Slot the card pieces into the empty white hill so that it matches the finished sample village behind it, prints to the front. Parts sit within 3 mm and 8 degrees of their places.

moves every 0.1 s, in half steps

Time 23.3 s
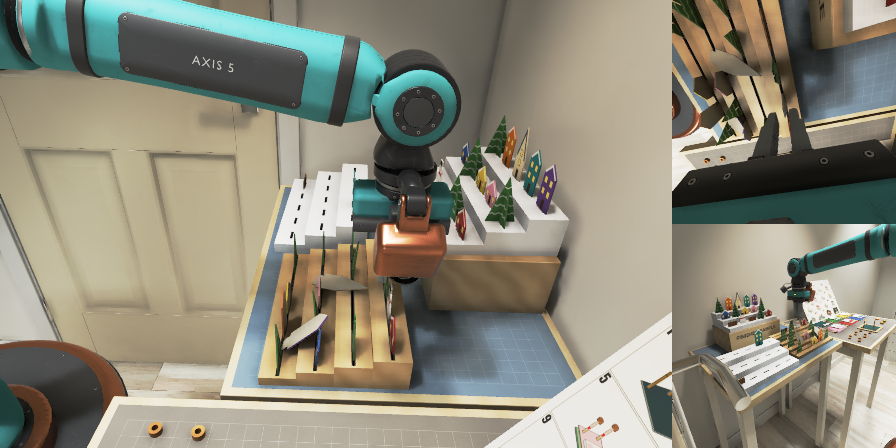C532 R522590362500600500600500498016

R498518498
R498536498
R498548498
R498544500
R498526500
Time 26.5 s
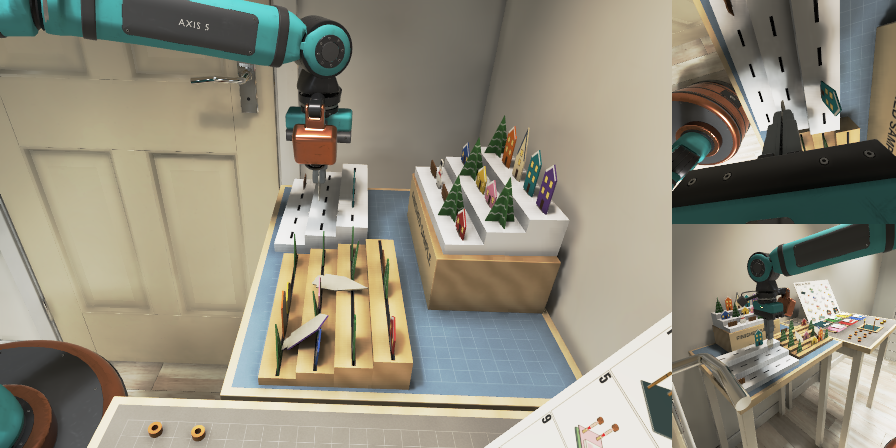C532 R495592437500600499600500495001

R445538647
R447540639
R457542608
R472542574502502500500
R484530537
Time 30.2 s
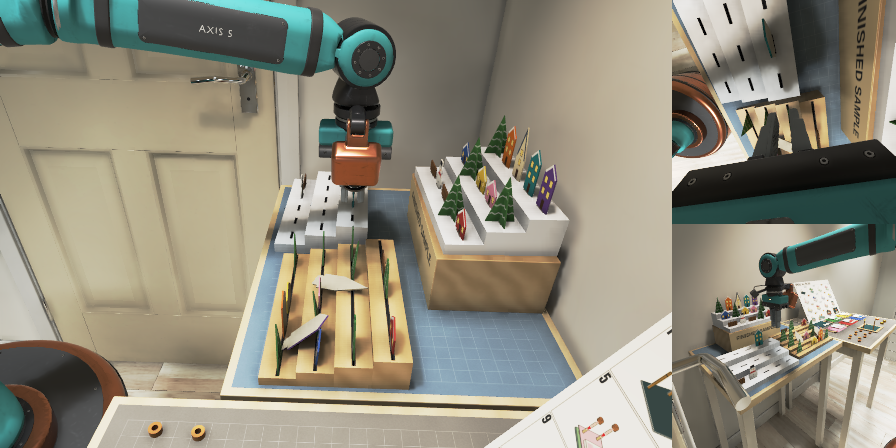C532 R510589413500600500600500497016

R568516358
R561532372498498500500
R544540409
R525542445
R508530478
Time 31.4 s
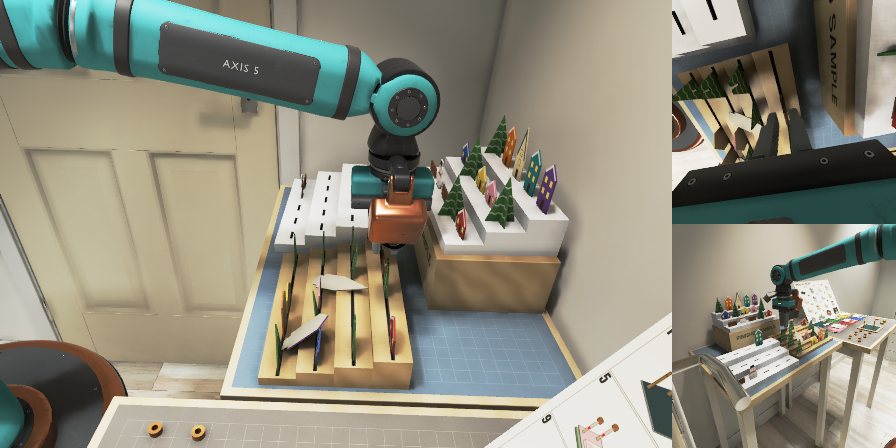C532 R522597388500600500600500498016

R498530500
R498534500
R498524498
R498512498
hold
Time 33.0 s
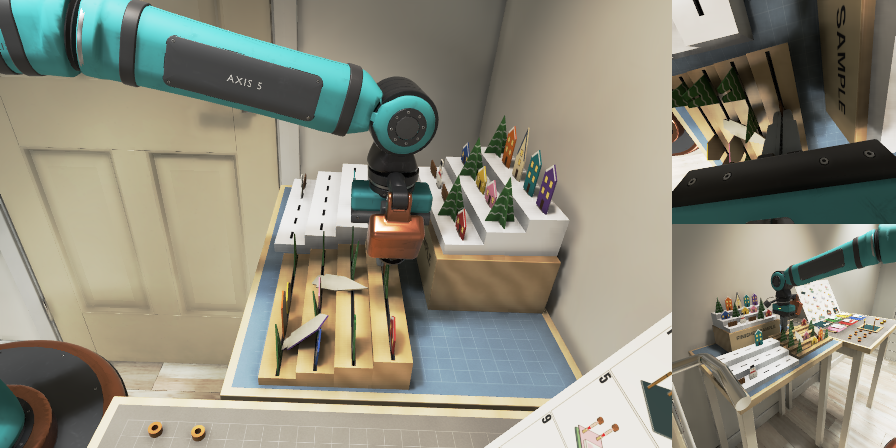C532 R522603388500600500600500497001

R490410510
R479396529
R456416567
R433450604
R417488630500502500500
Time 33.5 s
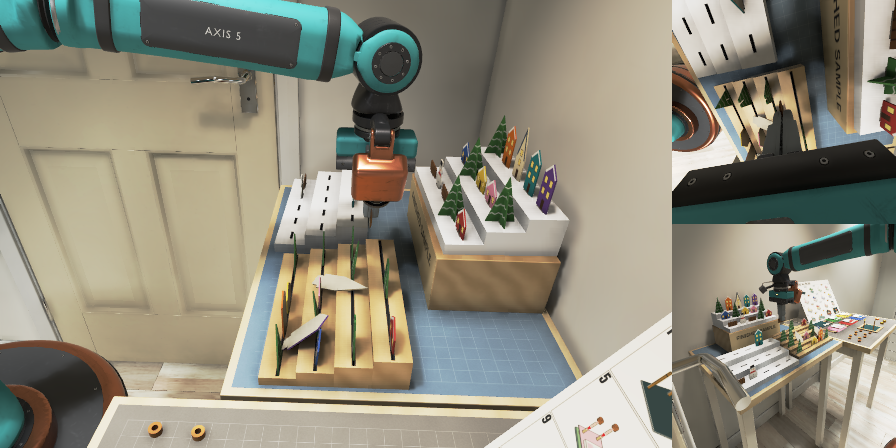C532 R515586400500600500600500497001

R409514640
R410528642500504500500
R409534643
R409538641
R410542640502502500500
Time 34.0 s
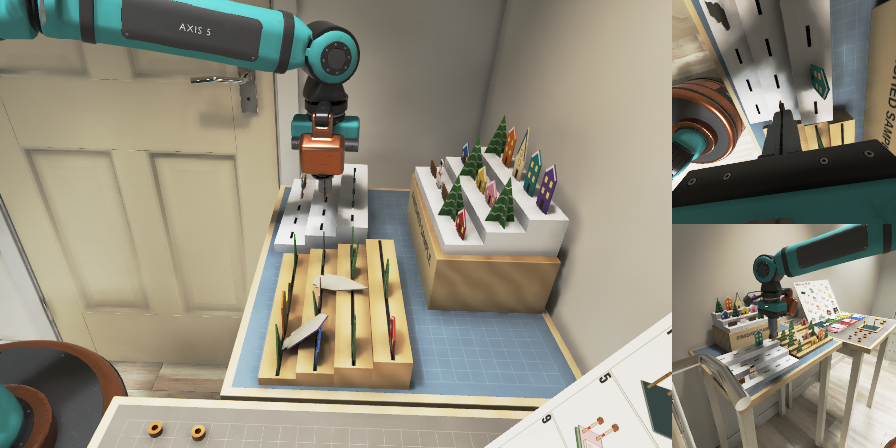C532 R497593430500600499600500495001

R418554630
R427564613502502500500
R448566579
R468556546
R487536519
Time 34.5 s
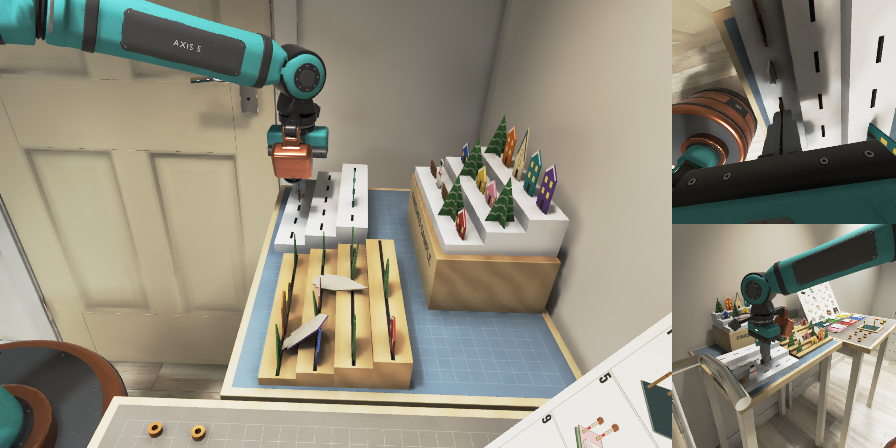C532 R485605449500600500600500495001

hold
hold
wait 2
R498506500
R496516500
R496524500
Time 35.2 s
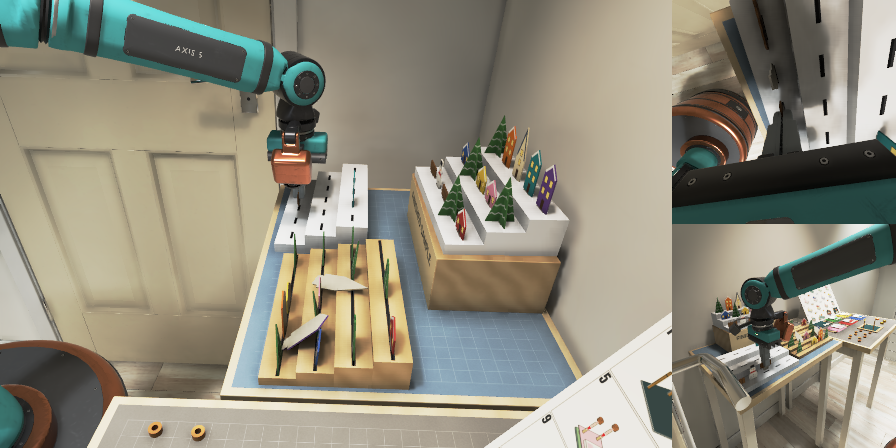C532 R485608449500600500600500495001

R496524498
R498520498
R498514498
hold
R498502498
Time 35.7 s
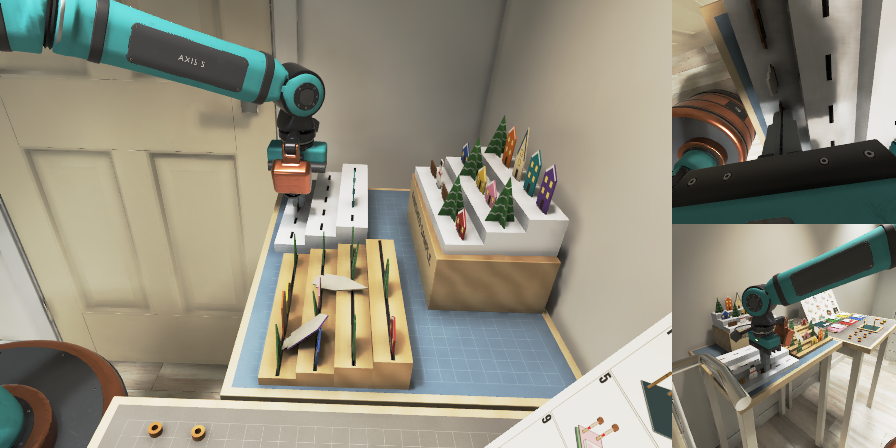C532 R485612449500600500600500495001

hold
hold
R498498498500500500515
hold
hold
R498498500
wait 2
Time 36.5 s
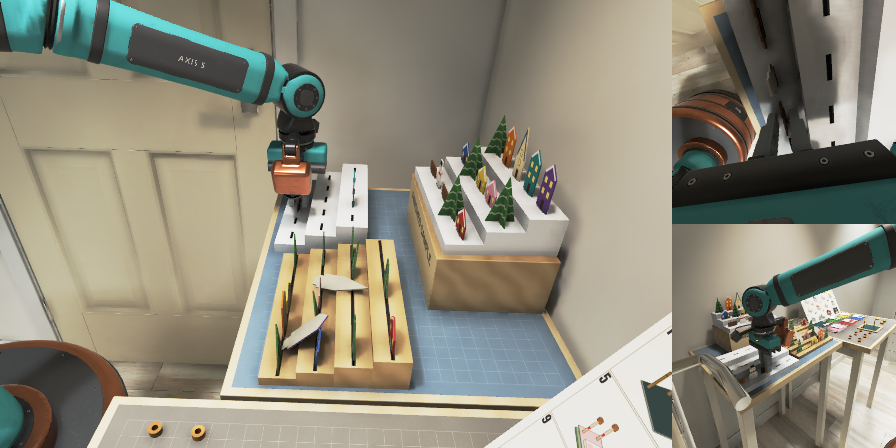C532 R485612449500600500600500495016

R500466494
R503436482
R511412445
R521414403
R531432366
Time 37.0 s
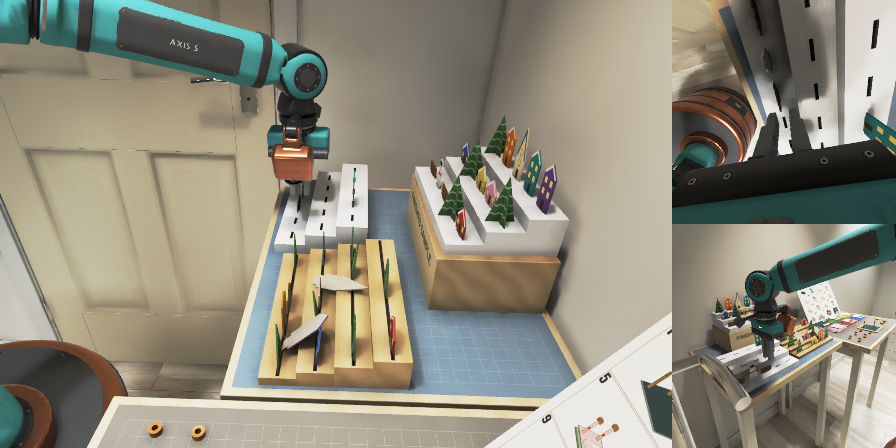C532 R486601442500600500600500495016

R536452344500498500500
R537470336
R539478334
R540484332498498500500
R540484332
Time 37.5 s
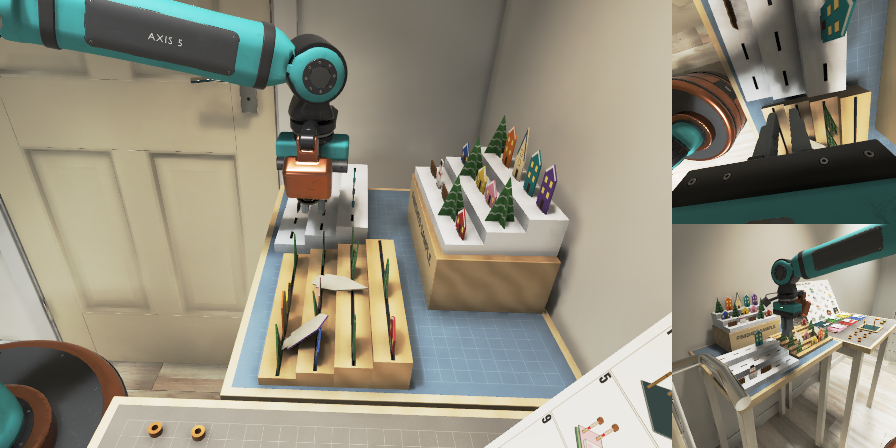C532 R495594409500600501600500496016

R539484330498498500500
R539484330498498498500
R540486330
R540486333498498498500
R539486335498498500500
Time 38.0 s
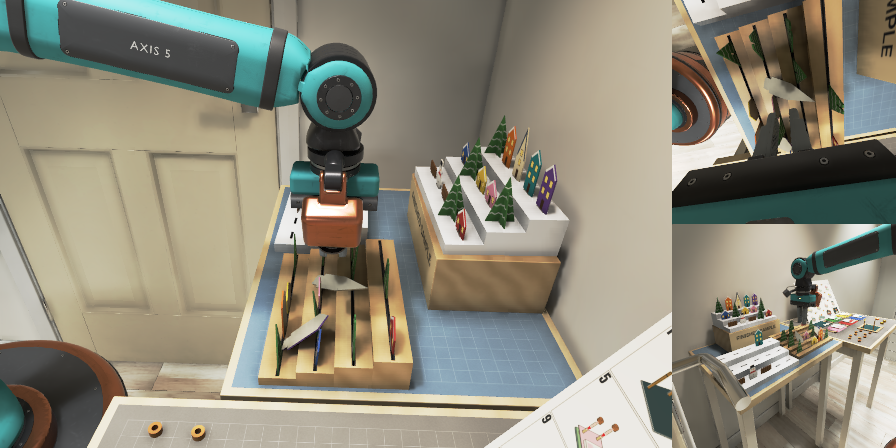C532 R503591375500600501600500497016

R535490343
R529502371
R520516408
R511516450
R504510478
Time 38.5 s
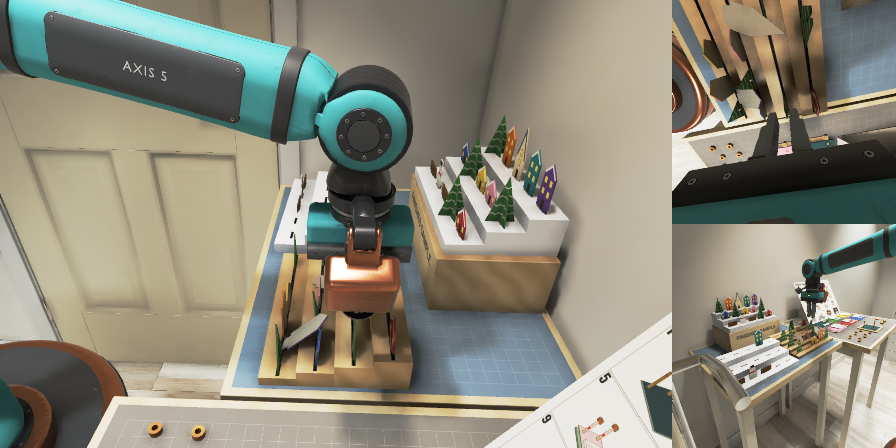C532 R509592350500600501600500498016

hold
hold
hold
R498520500
R498538500
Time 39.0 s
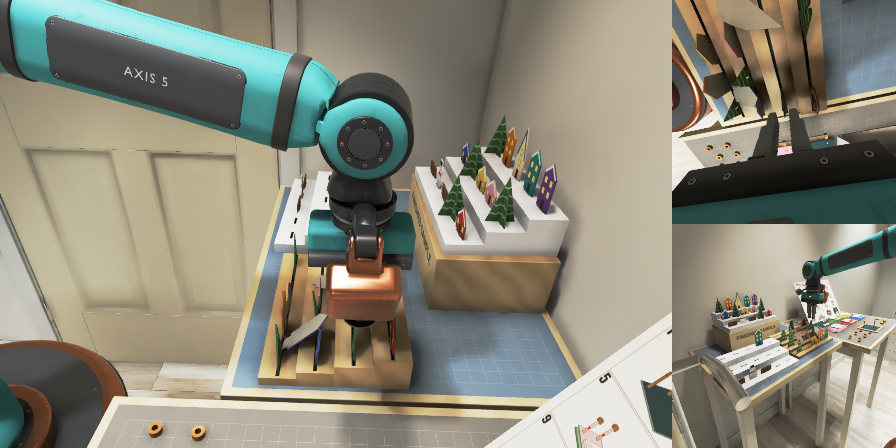C532 R509594349500600500600500498016

R498550500
R500544500
R498526500
hold
hold
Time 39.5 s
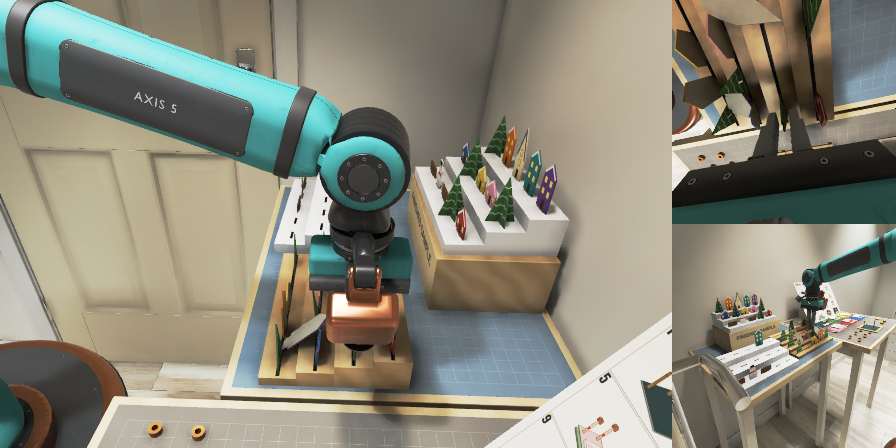C532 R510602349500600500600500498016

hold
R498498500500500500484
hold
hold
hold
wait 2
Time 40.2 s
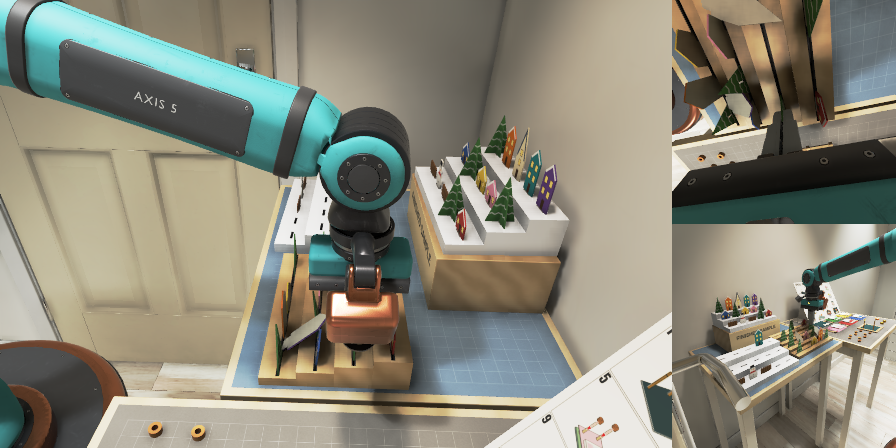C532 R510601349500600500600500498001

R498468500
R496440506
R489412532
R478408567
R466430609
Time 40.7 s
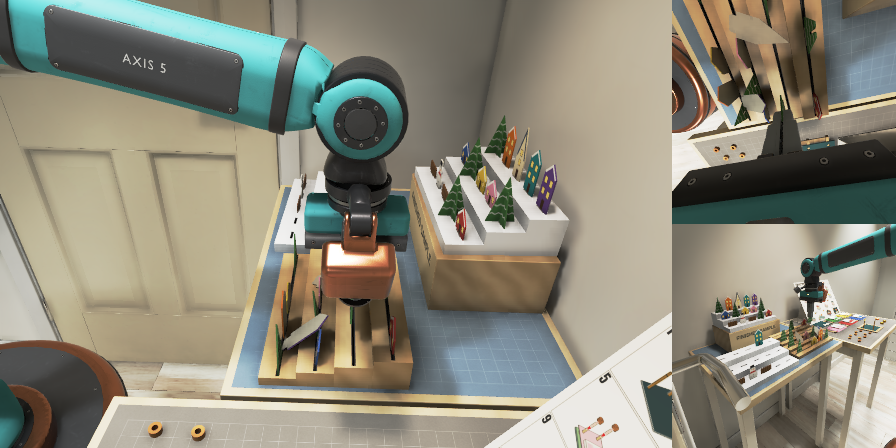C532 R508589356500600500600500498001

R457454639500502500500
R452482657
R450496663
R449504664502502500500
R449508664
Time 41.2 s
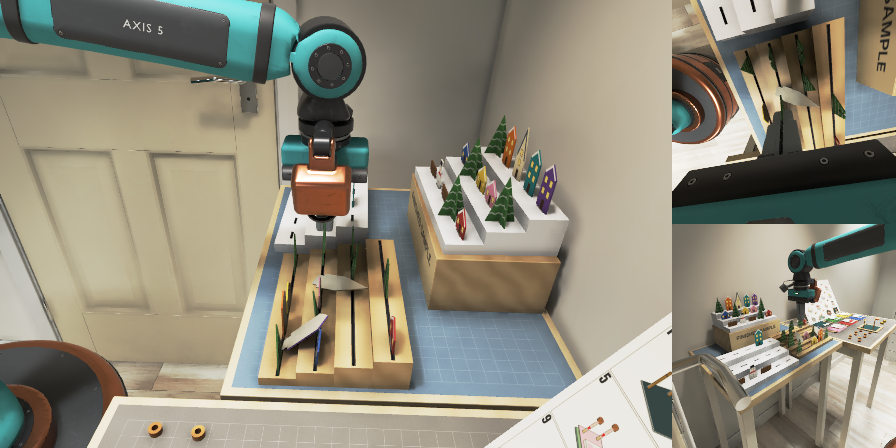C532 R498586388500600499600500496001

R449508664502502500500
R448508664502502500500
R448512664
R449518662502502500500
R455540648
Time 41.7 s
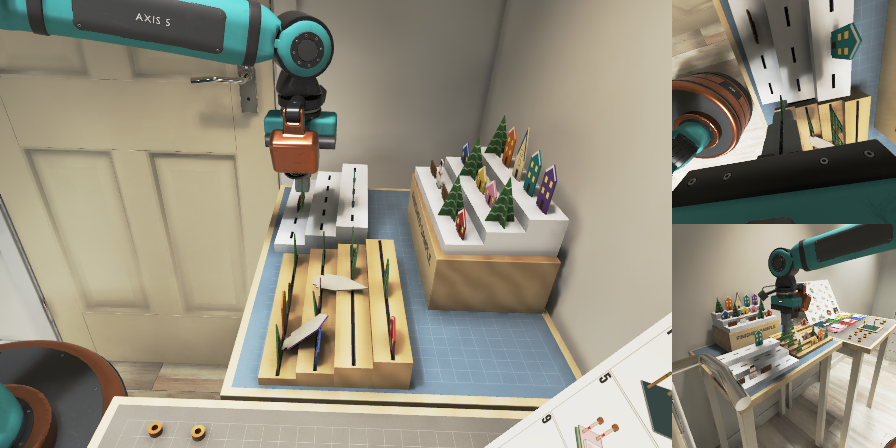C532 R488588422500600499600500495001

R460560626502502500500
R474572583
R486568543
R495546512
R496524500
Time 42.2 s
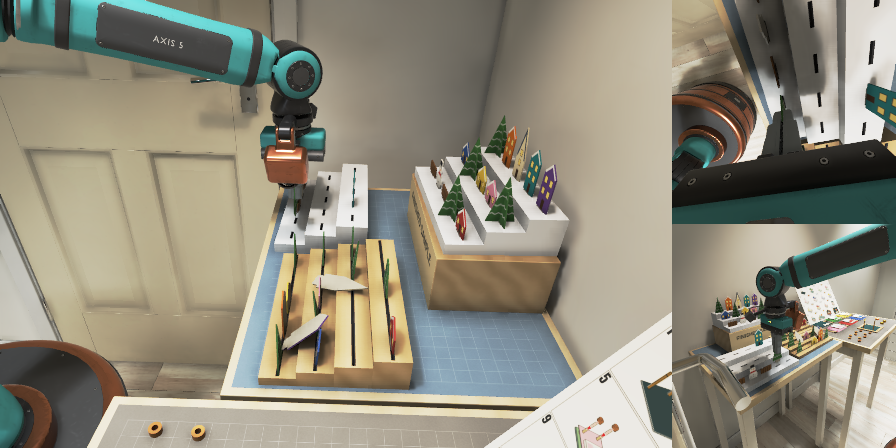C532 R484601436500600500600500494001

hold
hold
hold
R500506500
R500516500
R498524498
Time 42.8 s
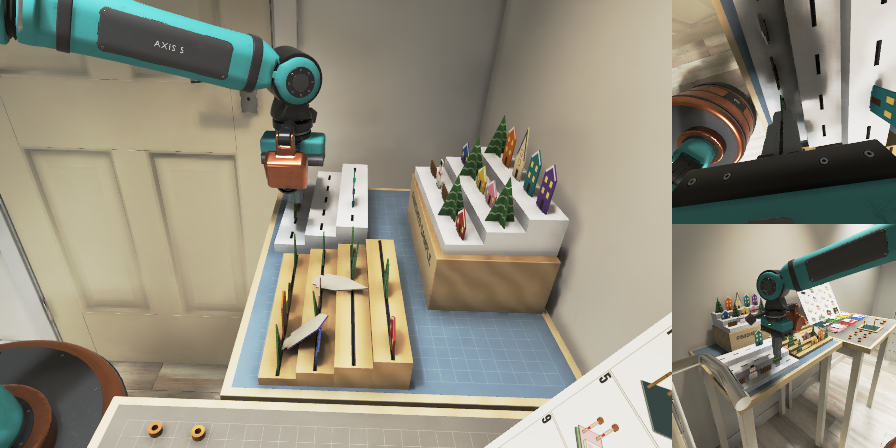C532 R484603436500600500600500494001

R498524498
R498520498
R498514500
R498508500
hold
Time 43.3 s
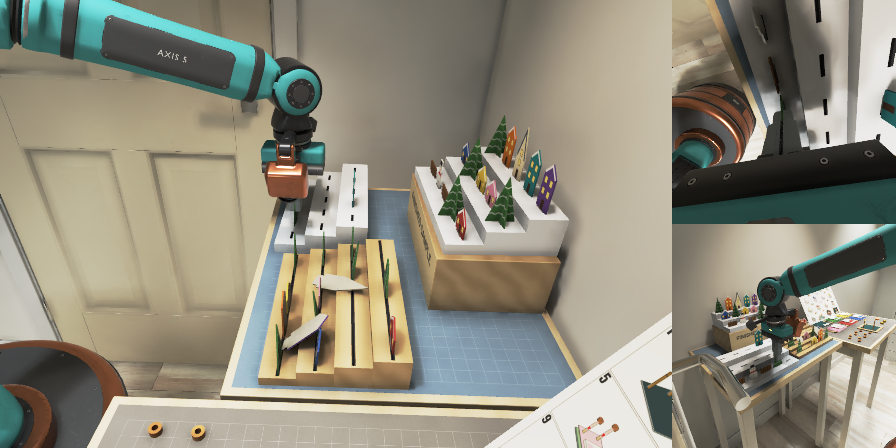C532 R484607436500600500600500494001

hold
R498500498500500500515
hold
hold
hold
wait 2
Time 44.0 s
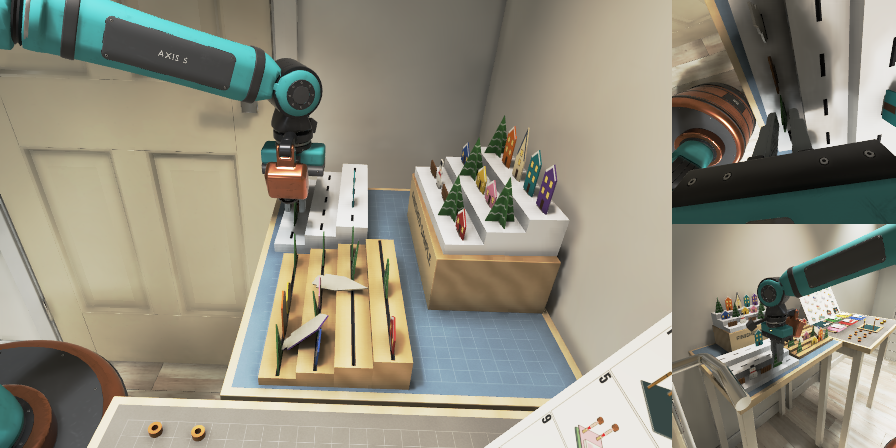C532 R484608436500600500600500494016

R498474500
R498450498
R500420496
R503406486
R524412457
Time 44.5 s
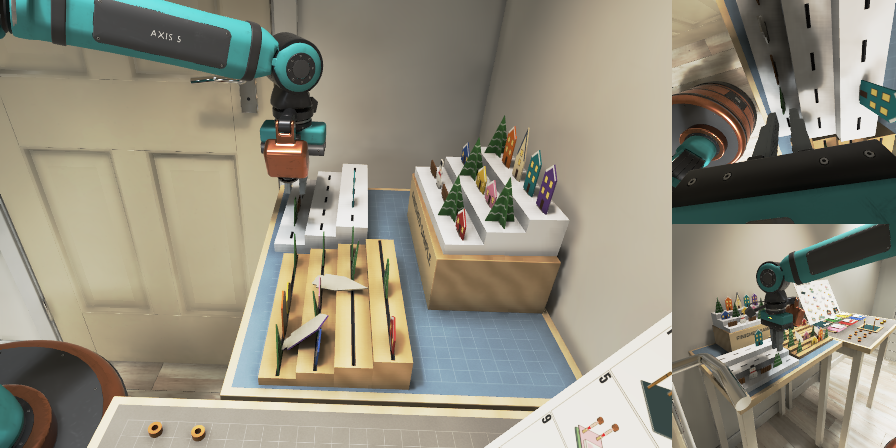C532 R485595435500600500600500494016

R542432422
R562458388500498500500
R573478370
R577486362
R577490360500498500500
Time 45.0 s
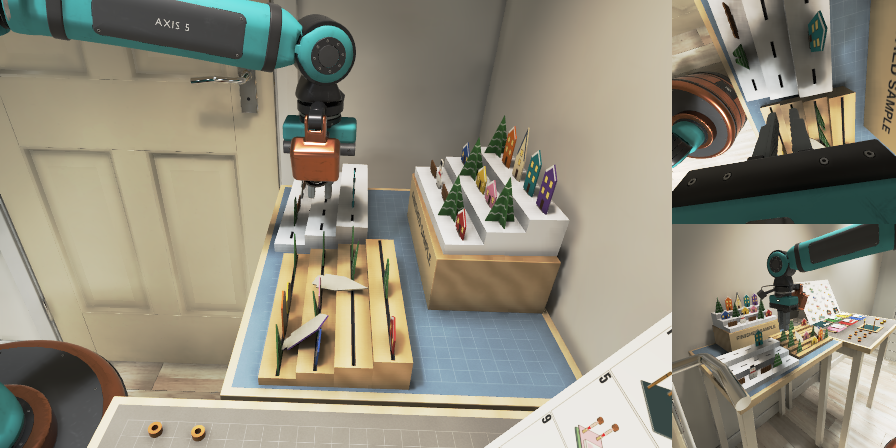C532 R498588412500600501600500495016

R576492362
R570496371
R556508396498498498500
R537518429
R519518461
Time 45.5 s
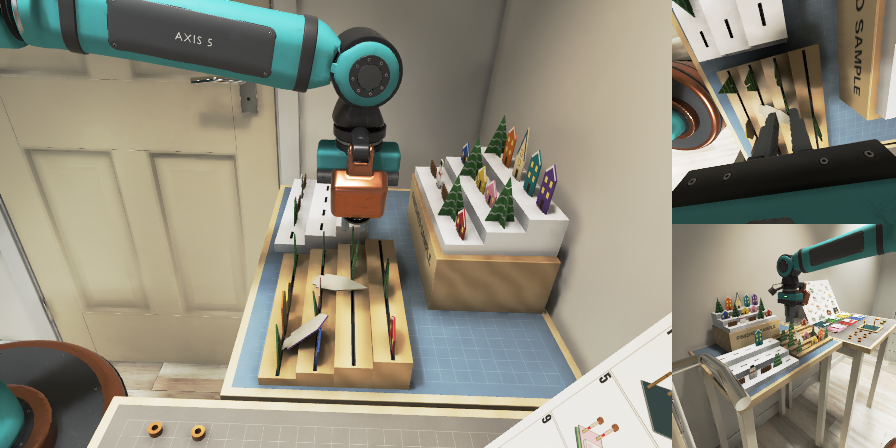C532 R511589390500600501600500497016

R507510482498500500500
hold
hold
hold
R496514502
R494530504500498500500
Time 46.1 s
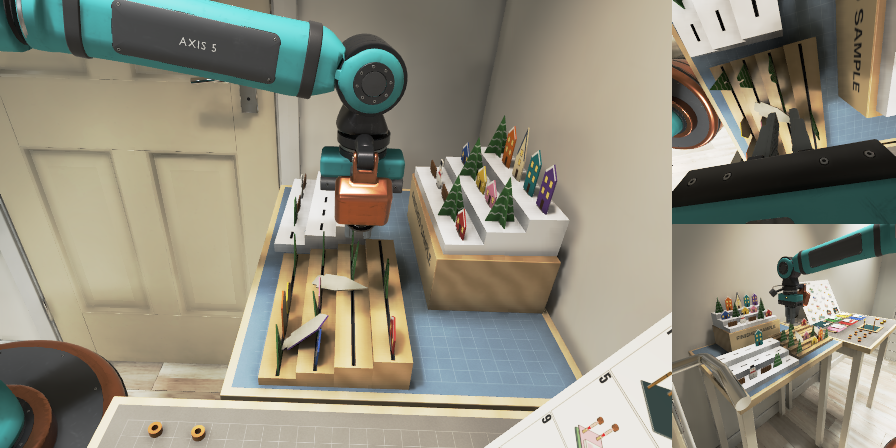C532 R511591388500600500600500497016

R492540504
R490534502
R490520500
hold
hold
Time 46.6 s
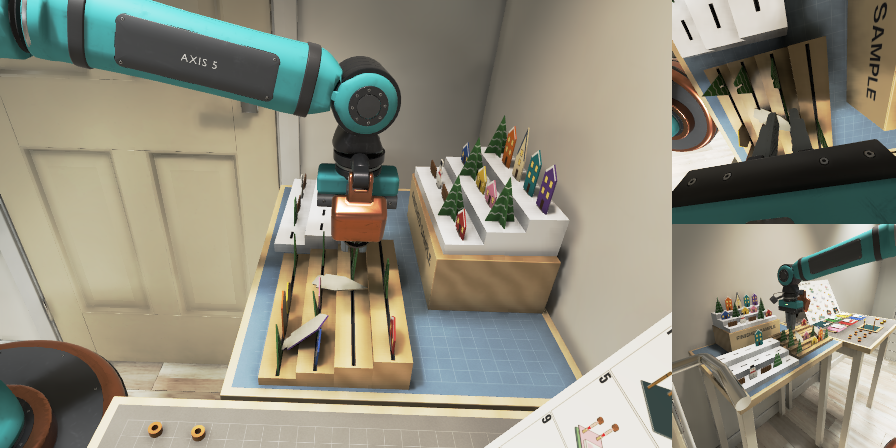C532 R510597389500600500600500498016

hold
R498498500500500498484
hold
hold
R498496498500500500500
hold
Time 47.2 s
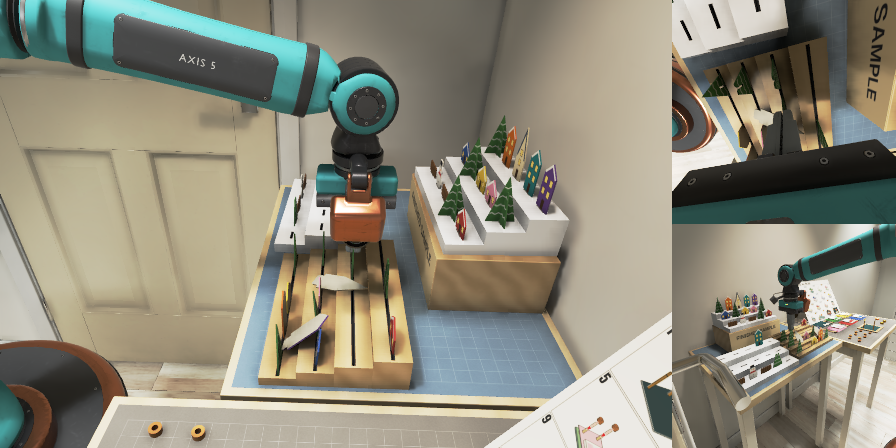C532 R510597389500600500600500498001

hold
hold
R498472500
R496446502500496500500
R484428520500480500500
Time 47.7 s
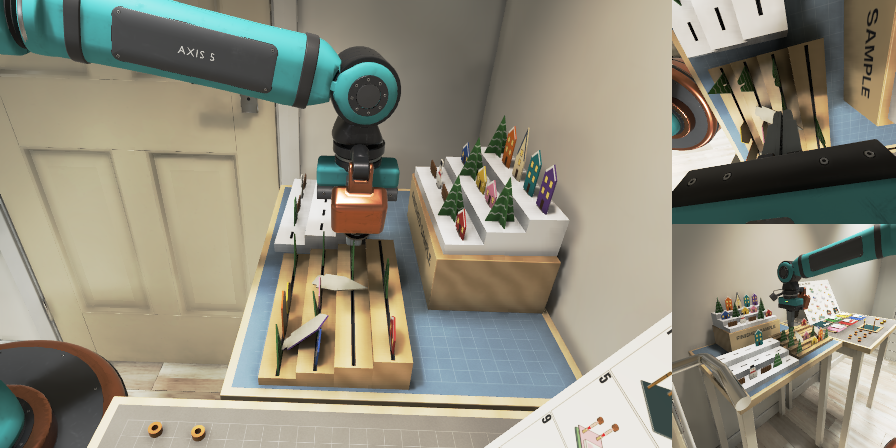C532 R510593389500600500600500499001

R471430545500460500500
R456448570498438500500
R448466585498424500500
R445480590498414500500
R448488589498410499500
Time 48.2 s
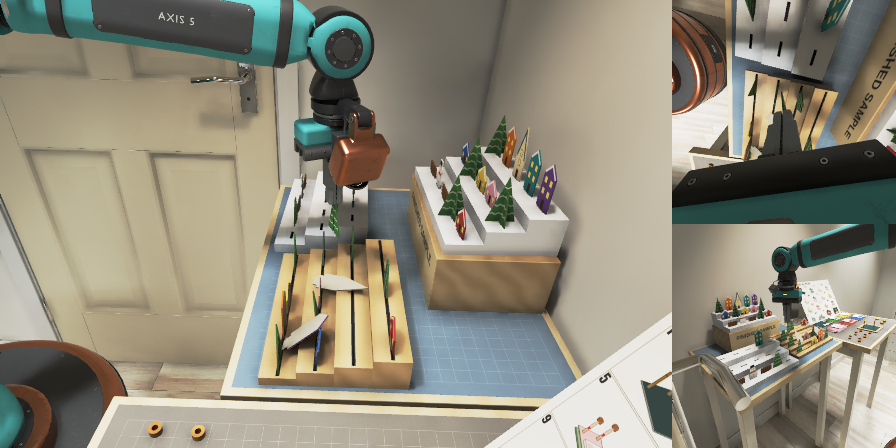C532 R501584405500600498589500545001

R447492588499406497500
R448490588499406497500
R446490587501406498500
R446492589500410500500
R445494591502414499500
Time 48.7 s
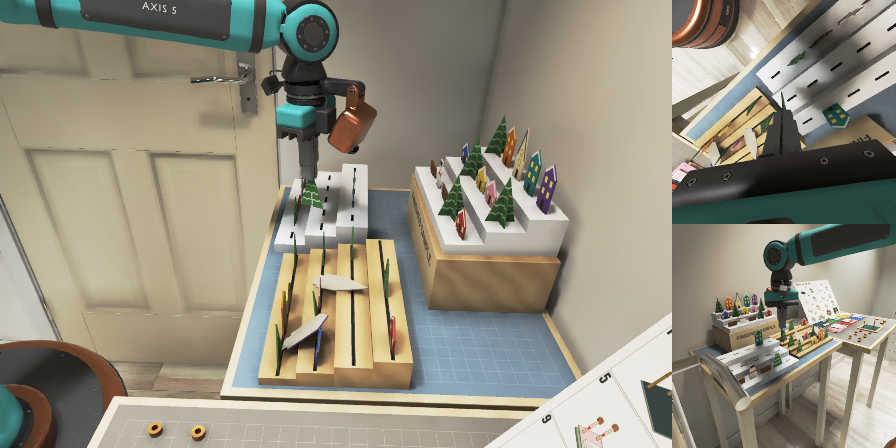C532 R491583423502600498541501591001

R447496592501422497500
R454506575501440497500
R466516554500458500500
R482518527
hold
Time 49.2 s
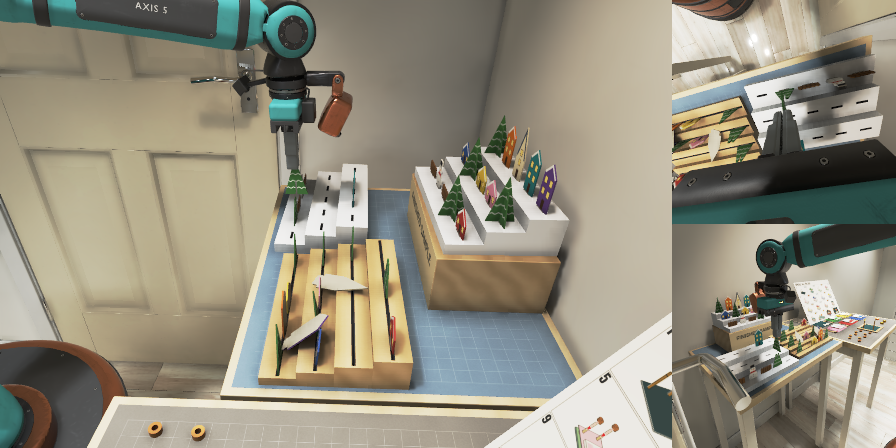C532 R483585436504600499506501600001

R496500502502498500500
hold
hold
hold
R496506498500500498500
R492518498500500496500
